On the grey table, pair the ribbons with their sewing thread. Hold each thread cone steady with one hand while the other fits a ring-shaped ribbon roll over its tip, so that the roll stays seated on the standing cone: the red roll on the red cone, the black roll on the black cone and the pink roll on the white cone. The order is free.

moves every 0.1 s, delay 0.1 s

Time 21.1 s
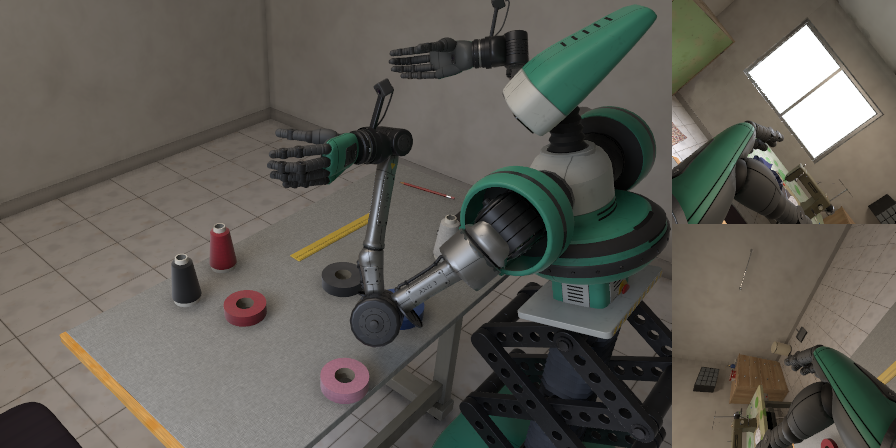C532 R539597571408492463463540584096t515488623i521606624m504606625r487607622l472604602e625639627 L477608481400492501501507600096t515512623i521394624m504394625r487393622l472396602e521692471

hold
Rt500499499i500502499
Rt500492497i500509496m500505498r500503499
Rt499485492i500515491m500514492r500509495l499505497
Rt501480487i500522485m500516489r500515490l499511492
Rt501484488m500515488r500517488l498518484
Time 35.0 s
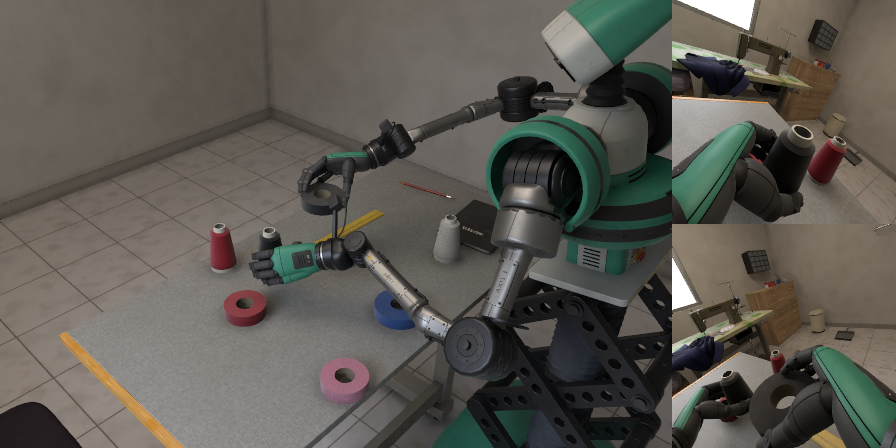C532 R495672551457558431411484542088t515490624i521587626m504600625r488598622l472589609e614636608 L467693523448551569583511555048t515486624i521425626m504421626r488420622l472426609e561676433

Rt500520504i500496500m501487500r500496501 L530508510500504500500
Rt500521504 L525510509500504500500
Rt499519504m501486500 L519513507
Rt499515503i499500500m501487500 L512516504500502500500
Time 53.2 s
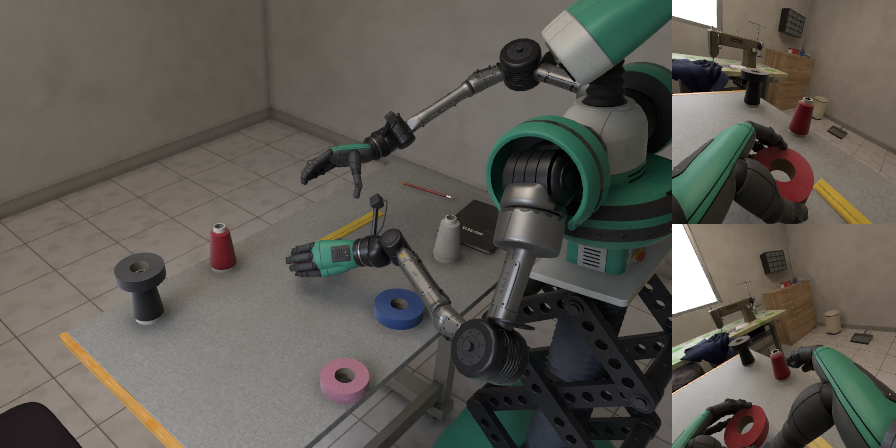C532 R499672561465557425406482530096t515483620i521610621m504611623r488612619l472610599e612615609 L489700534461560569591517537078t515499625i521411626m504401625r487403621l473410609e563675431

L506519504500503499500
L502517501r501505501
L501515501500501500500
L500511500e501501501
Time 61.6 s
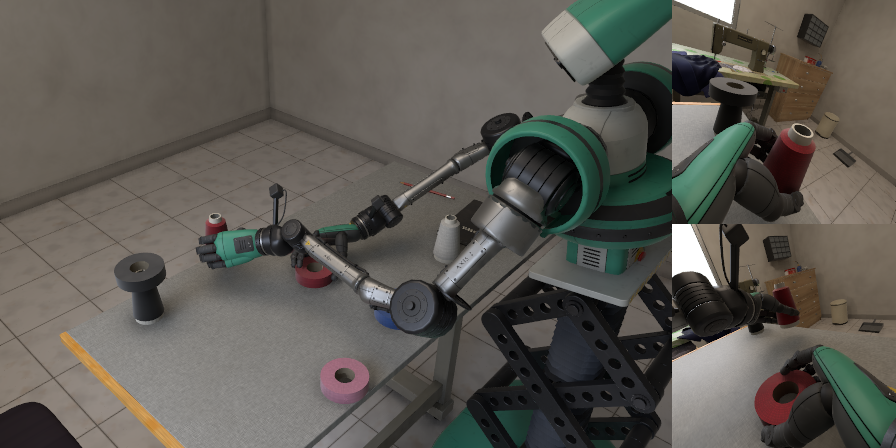C532 R492711534466557425406482530077t514503624i521587626m505602625r488599621l472593607e603652586 L434694537450551570585512552050t515486624i521423625m504420626r488420622l473424609e540675457

Rt499509500m500493500 L500495451
Rt500515500i500497500m500492501r501495501 L500498446
Rt500518500i500495501m500491501 L503498443
Ri500496500r500495501 L507499443e516479456
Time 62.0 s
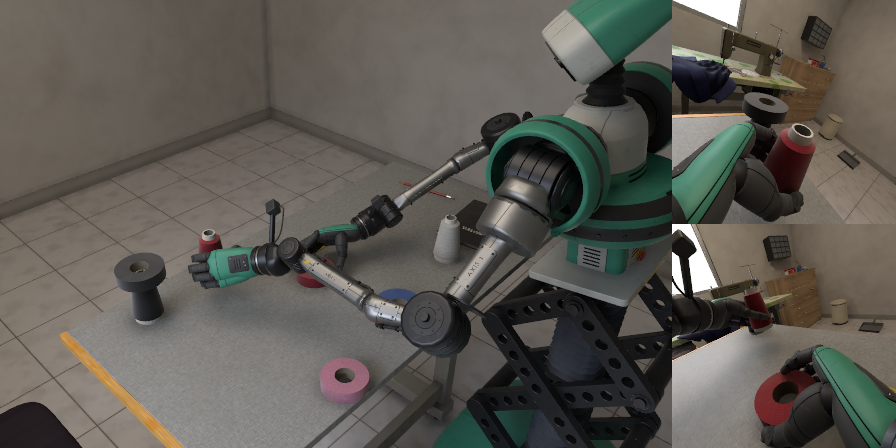C532 R492711534466557425406483530077t515503625i521587626m505602625r488599622l472593607e603652585 L434692516450551571585512551050t515486624i521423625m504420626r488420622l473424609e542669440

R500496500t500517500i500497500m500489501l500499501 L519499453
R500490500m500489500 L535499469
R500481501500501500500t500515500i499500500 L546499491
R501473502t500513500i499502500m500491500 L549499511e531510492
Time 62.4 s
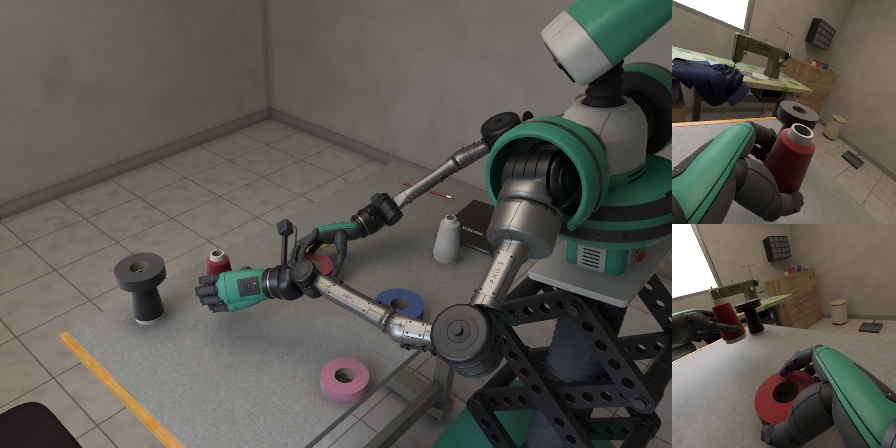C532 R492709534466557425406483530074t515504625i521584626m504602625r487599622l472593608e603651587 L444692499450551571585513551050t515486624i521423625m504420626r488420622l473424609e551663424

R498469510500502500500t500512500m500493501r501496500 L546499526500500500500t501479496i499508498m501508498e523514501
R494467520t499511500i500503500 L541500532e517516507
R490470531500502500500i500501500m501491501 L537502532e514518510
R486471540500503500500t499512500i500499500m501490500r501495501 L534501530e513516511
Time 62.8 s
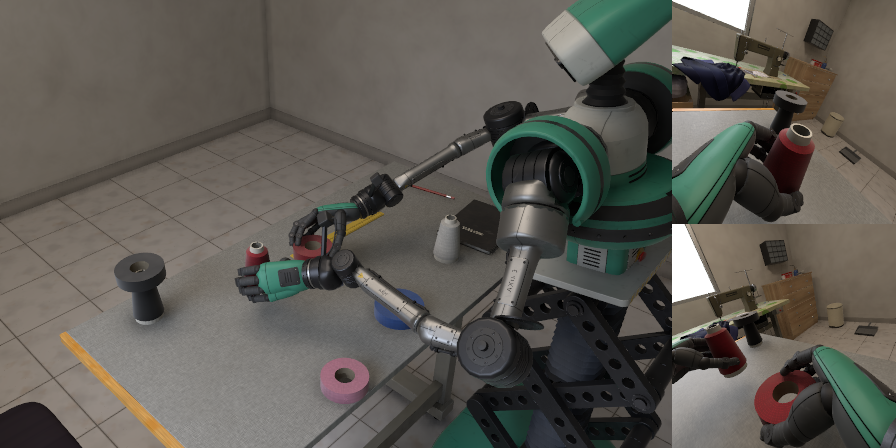C532 R490697539464557426407483532076t516504625i521586626m504602625r487599622l473592608e604647593 L462692509450551570585513551049t515486624i521423625m504420625r488420622l473424609e562668423

R482471536500503500500t499514500i500497500m501489500r501494501e488462500 L532503527e512515512
R475466522500503501500t499515500e483465486 L529504525e511514512
R472468498500503500500e480474476 L525508521e511513512
R472471475501503500500t499514500i500499500m500491500e481484469 L521511517e511512511
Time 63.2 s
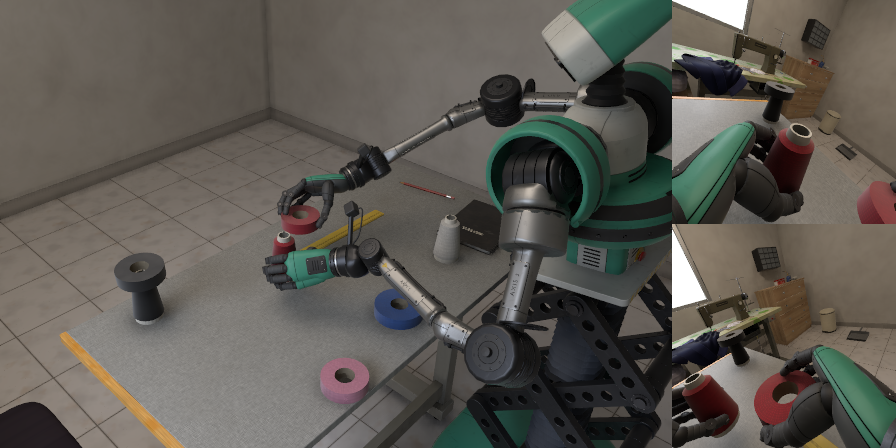C532 R482685552460557428408482536075t516503625i521585626m504601625r487598622l473592608e600631593 L474694520450551570585513551049t515486624i521423625m504420625r488420622l473424609e567675428

R478479460501503500500t499513500i500501500r501495501e485495470 L516514513e510510510
R485485458500503501500 L510517508e509508508
R494494464t498512500i500502500r501496500 L505518504e507506506
R503503474500502500500t498511500 L503517502e506504504
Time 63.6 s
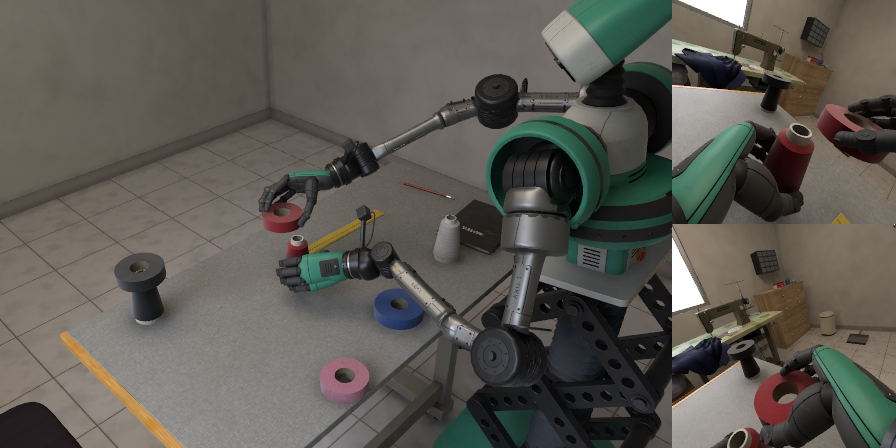C532 R474677537458557429410482539076t516503625i521585626m504601625r487598622l473592608e593627582 L480700525451551570585513551049t515486624i521423625m504420625r488420622l473424609e571679432

R506505485m501492501 L501513501
R504503495500501500500t499512500i500499500e506519504 L500510499
Rr501495501e503509502 L500505500
R501500499t499513500 L501503499
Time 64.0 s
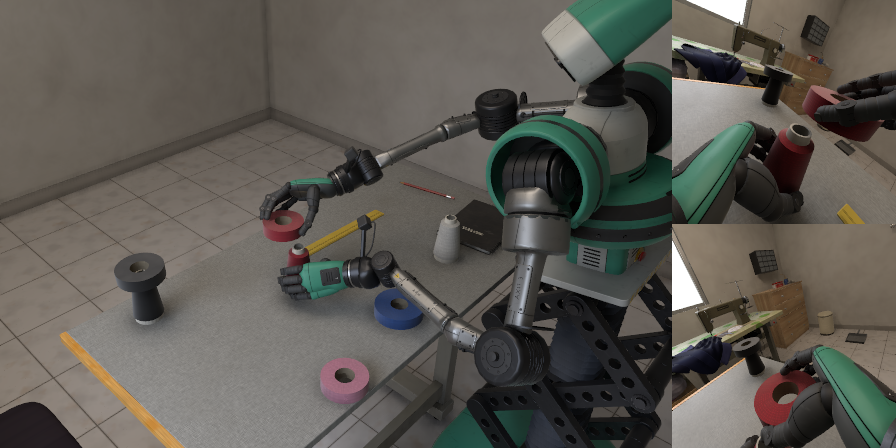C532 R475678532457557430410482541076t515503624i521586626m504601625r488598621l473592608e595635582 L480705525451551571585513551049t515486624i521423625m504420625r488420622l473424609e573680434

hold
Rt499512500m500492500r500496501
L500499500
R501500499r500497500
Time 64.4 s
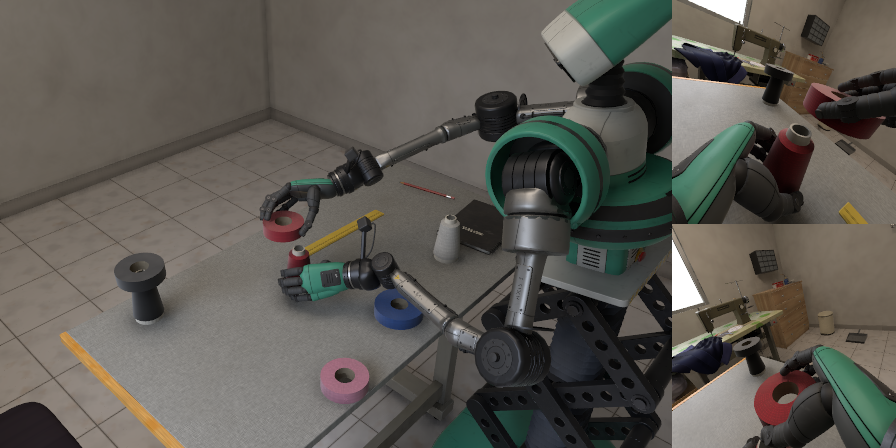C532 R475678531457557430410482540076t515503624i521586626m504601625r487598622l473592608e595636582 L480706525451551571585513551049t516486624i521423625m504420625r488420622l473424609e574681434

R506501493t500511500i500501500r501497500
R512503487500500499500t500510500m500493500
R516503483
R516503482501500499500t499509501i500501500
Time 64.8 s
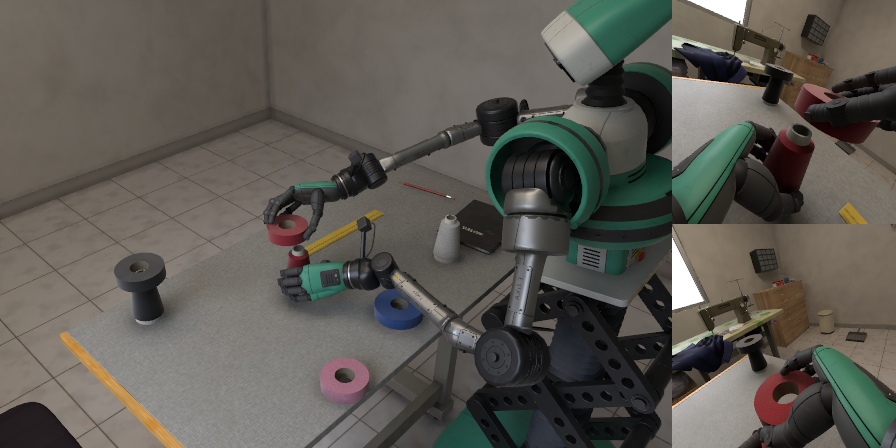C532 R478679528457558430410483541077t515502624i521586626m504601625r488598622l473592608e597640583 L480706525451551570585512551049t516486624i521423625m504420625r488420622l473424609e573681434

R514503484
R510502487e507515499
R506503494t499511500i500499500r501496501
R503505498t500516500i500497500m500491501r501495501
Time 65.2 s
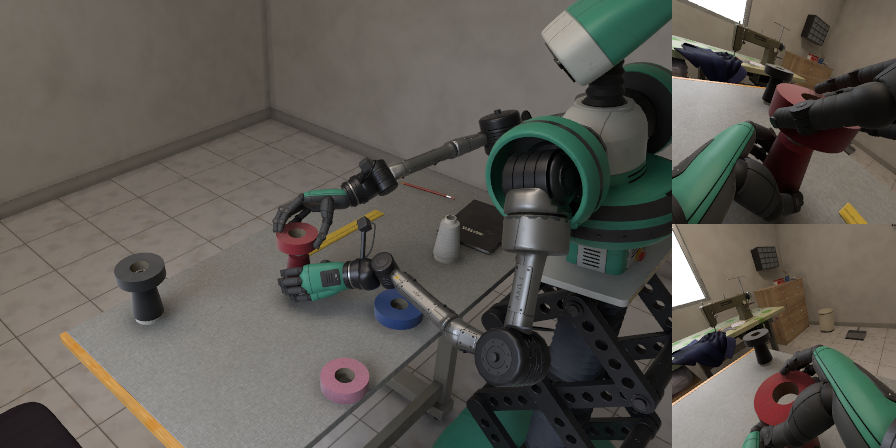C532 R483680522458559431410483540077t515502625i521587626m504601625r488598622l473592608e600648584 L480706525451551570585513551049t516486624i521423625m504420625r488420622l473424609e573681434

R501506500t500518500i500496500
R500507499m501490501
R500507500t499515500i499500500
R500507500t499513500i500502500m501492500r501496500
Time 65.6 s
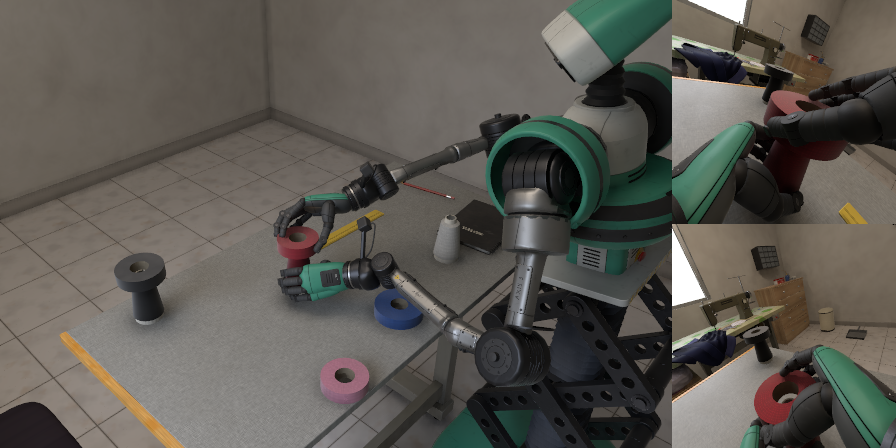C532 R483683522458558431410483540075t516503625i521584626m504602625r488598622l473592608e600650583 L480706525451551570585513551049t516486624i521423625m504420625r488420622l473424609e574681434

R500506500t498511500i500503500m500493500
R500506500m500492500
hold
R501502500t498512500i500499500m501491501
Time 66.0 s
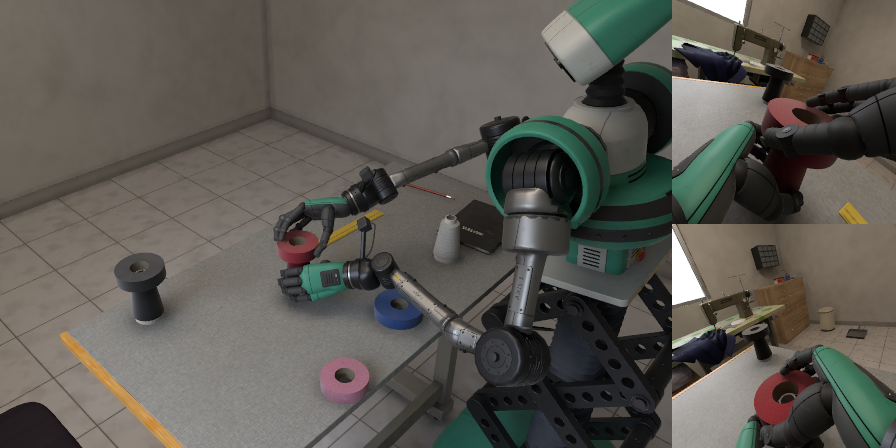C532 R483685522458558431410483540076t516503625i521587626m504602625r488598621l473592608e601651582 L480706525451551570585512551049t516486624i521423625m504420625r488420622l473424609e574681434

Rr500495501
Rt498513500
hold
Rt499506500m500495500r500498500
Rt500499500i500501500m500499500r501500500
Rm500501500r500501500l500501500
Rt499498500i500502500m500502500r500502500l500502499
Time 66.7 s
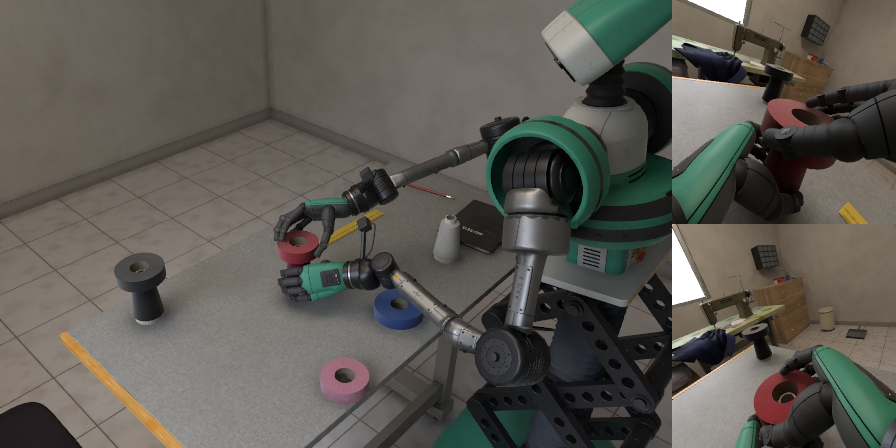C532 R483685522458558431410483540077t517502624i521586626m505602625r488599621l473592608e601651582 L480706525451551570585513551049t515486624i521423625m504420625r488420622l473424609e574681434

Rt499498500i500503500m500502500r500502500l500503499
Rt499497500i500504500m500502500r500503500l500504498
Rt500490500i500512500m500508498r500507499l500507497
Rt499487498i500516498m500510495r500510498l499510495
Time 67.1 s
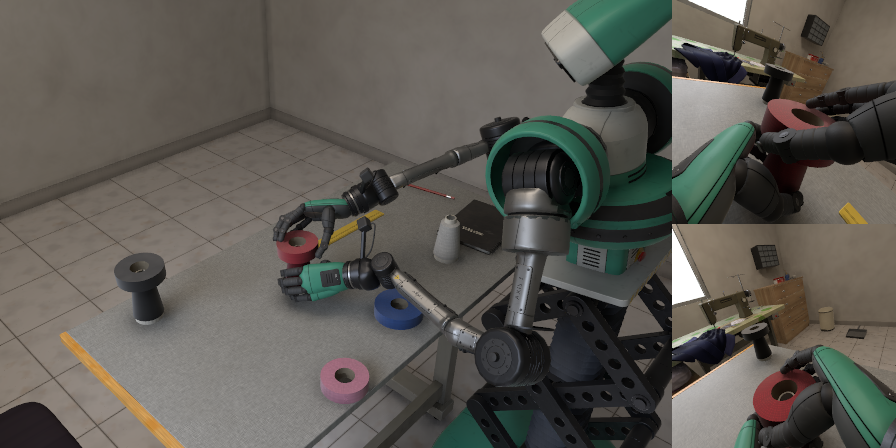C532 R483686522458559431410483540083t516499624i522589626m505605625r488601622l473594607e601651582 L480706525451551570585513551049t516486624i521423625m504420625r488420622l473424609e574681434

Ri499513497m500507496r500507499
Rm500501499r500501500l499507496
Rm499498502
Rm499496503
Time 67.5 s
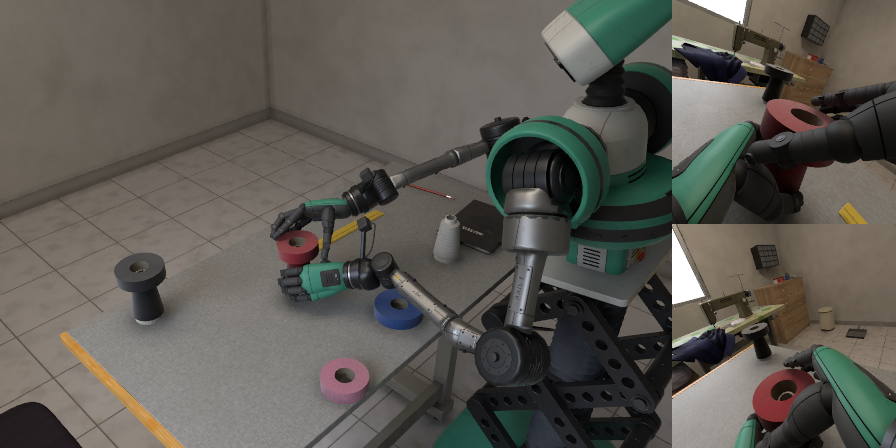C532 R483686522458559431410483540096t515487623i521602625m505613621r488610620l472602604e601651582 L480706525451551570585513551049t516486624i521423625m504420625r488420622l473424609e574681434

R501495501m500496502
R501489502m500496502
R502481504
R504473506i500505498
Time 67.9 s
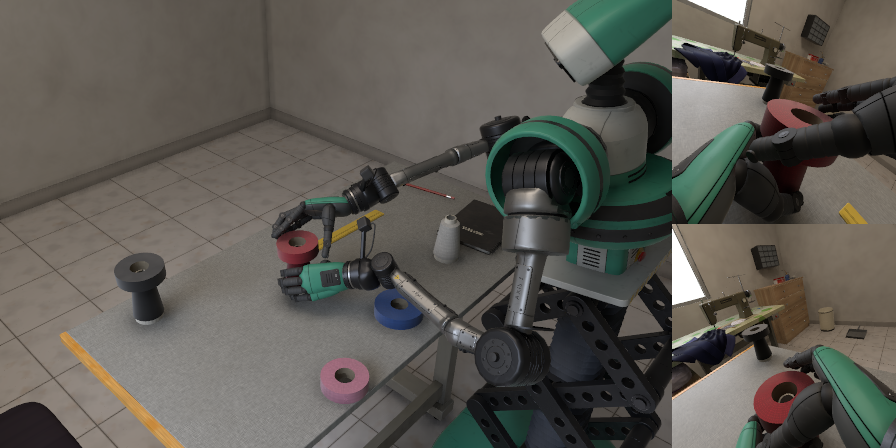C532 R483684522458559431410483540096t515486622i521602625m504609624r488608621l472603603e601651583 L480706525451551570585513551049t516486624i521423625m504420625r488420622l473424609e574681434

R510467510
R519466514500499500500
R531472519499498499500 L501497500
R543482524499498499500 L501493500
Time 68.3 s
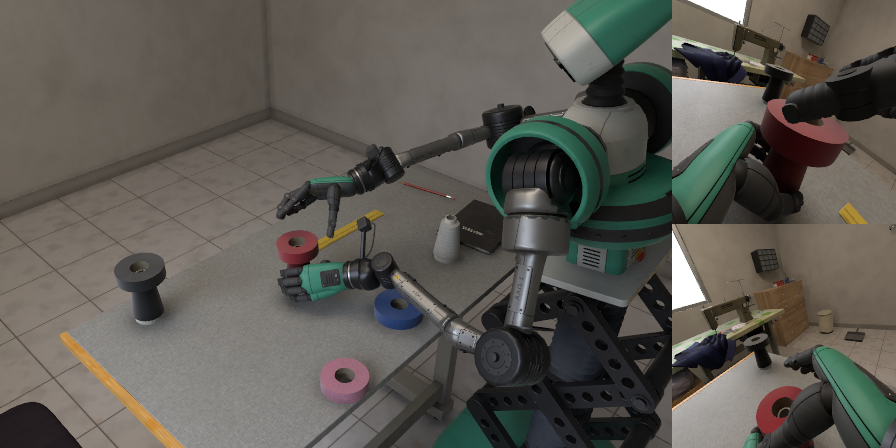C532 R487672526458559431410483540096t515486622i520603625m504608625r488608621l472603603e603646592 L480706525451551571585512551049t516486624i521423625m504420625r488420622l473424609e574681434

R550491527499497499500 L500488500
R553496528 L500483500
R553498528499497500500 L497479502
R554499528499497499500e550491534 L492477504e484496500
